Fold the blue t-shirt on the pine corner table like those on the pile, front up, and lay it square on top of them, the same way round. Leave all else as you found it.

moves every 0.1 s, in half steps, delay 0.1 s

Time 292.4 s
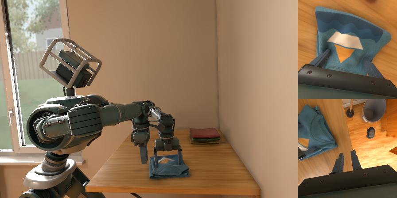C506 R493586473504600500488500401022e458527405 L519609510500600500600500507100e497549582

L503506512500492500500
hold
hold
hold
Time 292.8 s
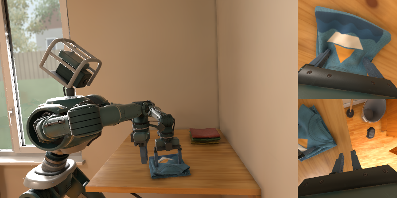C506 R493586473504600500488500401022e458527405 L519609512500600499599500511100e497549584

L502504504502498499500
L503504512504492498500
L505504517503486497500
L504504520501482497500
L504504520502480499500
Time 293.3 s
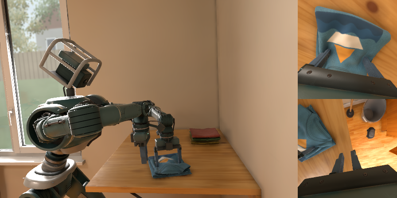C506 R493586473504600500488500401022e458527405 L519609514500600500598500518100e497549585

L502506521502480499500
L503504523502478499500
L504504524501478497500
L503506523501478497500
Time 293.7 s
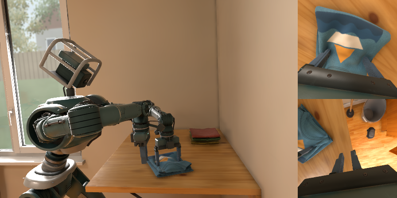C506 R493586473504600500488500401022e458527405 L520609518501600500594499535100e496549589

L502504525500478500500
L502504525500476500500
L505506526502476499500
L504504524502476499500
